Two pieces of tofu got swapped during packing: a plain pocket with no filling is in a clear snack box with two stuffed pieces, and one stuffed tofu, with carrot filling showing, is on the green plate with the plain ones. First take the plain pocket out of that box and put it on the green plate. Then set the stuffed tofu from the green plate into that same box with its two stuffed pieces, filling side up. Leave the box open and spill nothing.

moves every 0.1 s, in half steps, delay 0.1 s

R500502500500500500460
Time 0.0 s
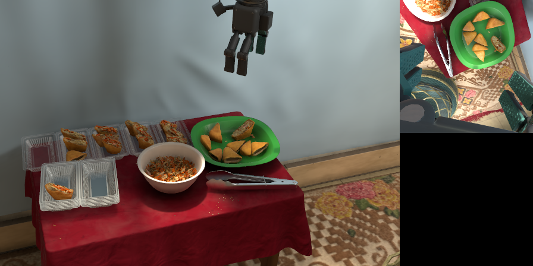C535 R531645531500600500542500591112e593488505

R488508499500498502460
R470518498499492506460
R448530500501486508467
R428540499501482512500
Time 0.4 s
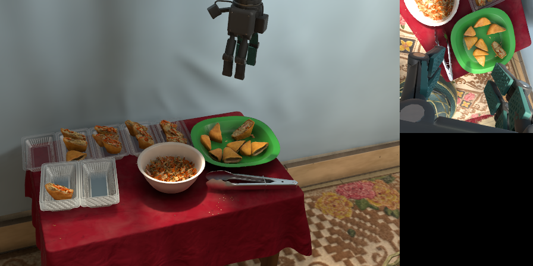C535 R525648531496600500537502593057e590492508

R414548496500480514500
R410552497500478516500
R406552497502478518500
R406552497502476518500
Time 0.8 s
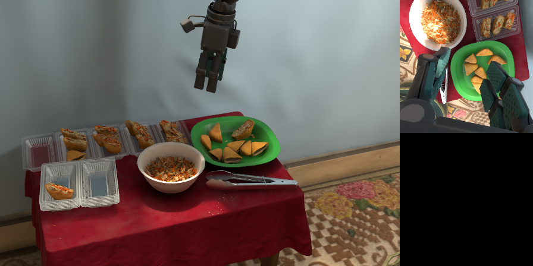C535 R508658531487599499523504597057e582500514

R406552497500476518500
R404552497500476518500
R404552497502478518500
R406550497502478518500
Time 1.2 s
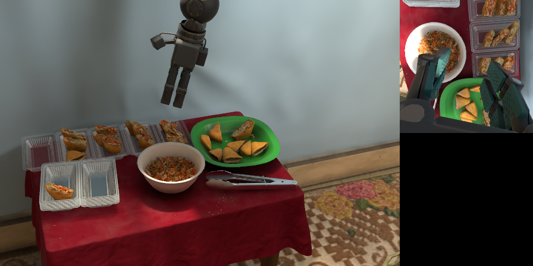C535 R485670530475597496503505600057e571519524

R406552497500478518500
R406552497500478518500
R406552497500478518500
R406550497500478516500
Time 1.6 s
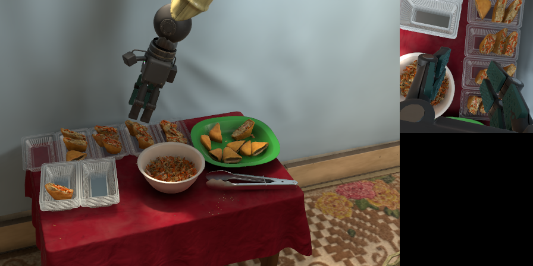C535 R464681529465593490486505599057e565538533

R406552497500480516500
R404552497502480516500
R410550497502482516500
R420544497500484514500
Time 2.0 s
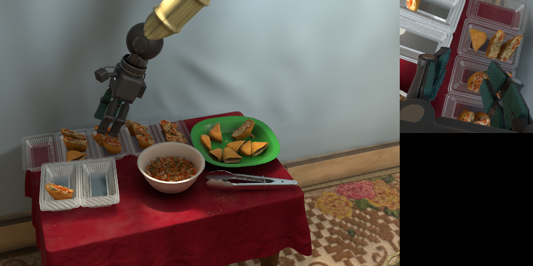C535 R444691529458589485471502596057e559561537

R438534497499488512500
R456524499499492508500
R474514499501496506500
hold
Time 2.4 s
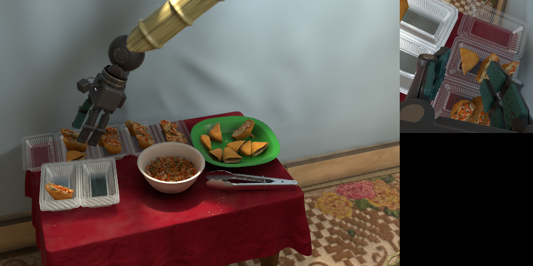C535 R434697528454587482464500593057e557575538

hold
hold
hold
hold
hold
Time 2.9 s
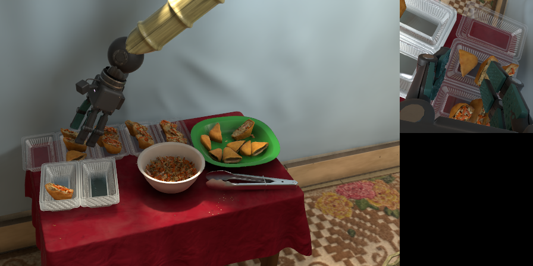C535 R434697528453587482464500593057e557575538

R498502498
hold
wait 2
R490510497500498500481
R481520494500494500500
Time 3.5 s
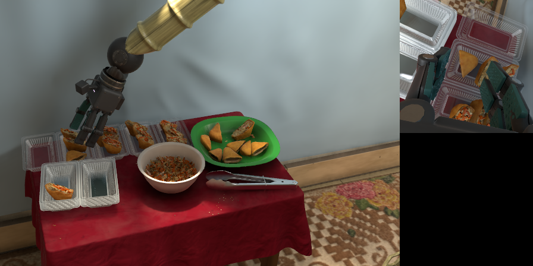C535 R433697528453587482464500593056e556577538

R477528491498492500500
R477526493500494500500
R480528496
R484532496
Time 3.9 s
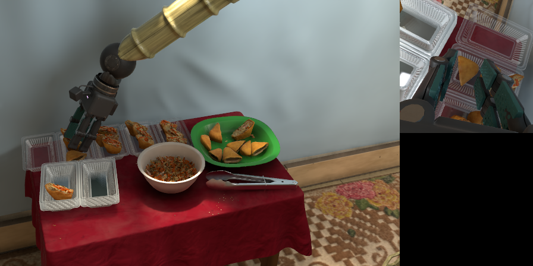C535 R429702526455587480460500592038e554588535

R490532499
R494526499
R498520504
R497518506
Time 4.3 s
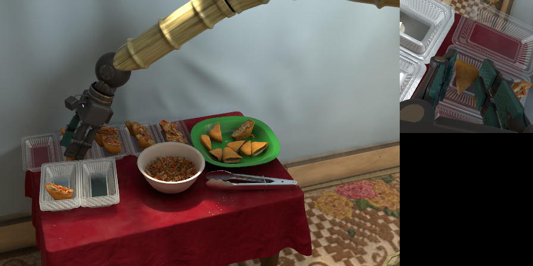C535 R427708526454587480460500592037e554594533

R497518506
R498516504
R500512504
R500510504
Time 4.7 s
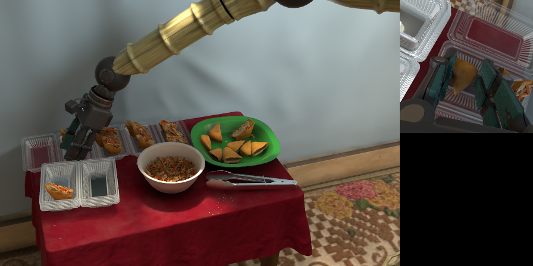C535 R426711528454587480460500592037e554597533

hold
hold
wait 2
R498502498500500500490
R498502498500500500490
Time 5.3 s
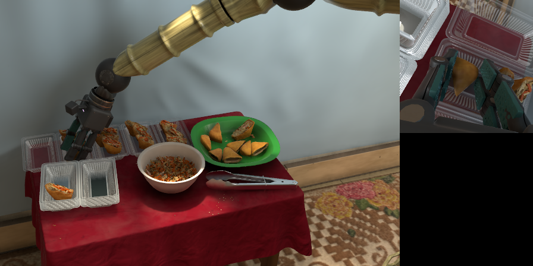C535 R426712528454587480460500592037e554598533

R500502500500500500490
R500502502500500500490
hold
hold
